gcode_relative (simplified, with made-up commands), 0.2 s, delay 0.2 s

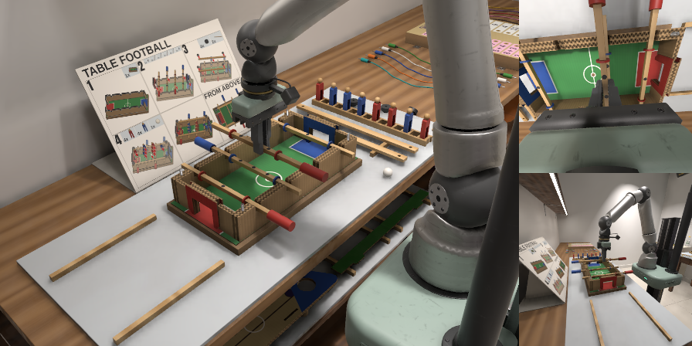R 451 37 144, 0 0 -100, 2 100 0, 9. Base. Camera -188 711 715, 57 -59 -57, -74 -67 -4

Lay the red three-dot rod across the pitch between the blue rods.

G91 G1 X-0.9 Y-24.5 Z-15.1 A0.0 B0.0 C0.0 S0.0
